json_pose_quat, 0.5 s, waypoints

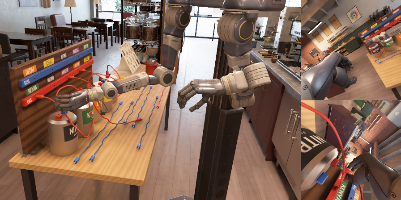R 673 -197 262, 83 -55 -12, 55 83 -8, 12, tips 16 34 125, 22 62 126, 4 60 126, -13 53 122, -27 55 109. L 290 269 397, 37 -31 -88, -78 41 -47, 26, tips 15 -26 124, 21 -67 126, 4 -67 125, -12 -68 122, -28 -69 110. Base. Camera 742 943 734, -39 -84 -37, -91 40 4
{"right": {"position": [0.673, -0.197, 0.262], "rotation": [0.626, 0.190, 0.725, -0.217], "gripper": 0.012, "thumb": [0.016, 0.034, 0.125], "index": [0.022, 0.062, 0.126], "middle": [0.004, 0.060, 0.126], "ring": [-0.013, 0.053, 0.122], "little": [-0.027, 0.055, 0.109]}, "left": {"position": [0.290, 0.269, 0.397], "rotation": [0.083, -0.491, 0.835, -0.232], "gripper": 0.026, "thumb": [0.015, -0.026, 0.124], "index": [0.021, -0.067, 0.126], "middle": [0.004, -0.067, 0.125], "ring": [-0.012, -0.068, 0.122], "little": [-0.028, -0.069, 0.110]}, "base": [0.000, 0.000, 0.000]}

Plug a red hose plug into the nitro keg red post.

{"right": {"position": [0.671, -0.196, 0.243], "rotation": [0.639, 0.178, 0.712, -0.229], "gripper": 0.001, "thumb": [0.017, 0.056, 0.116], "index": [0.020, 0.047, 0.121], "middle": [0.004, 0.051, 0.122]}, "left": {"middle": [0.004, -0.068, 0.125], "ring": [-0.012, -0.068, 0.121], "little": [-0.028, -0.070, 0.110]}}
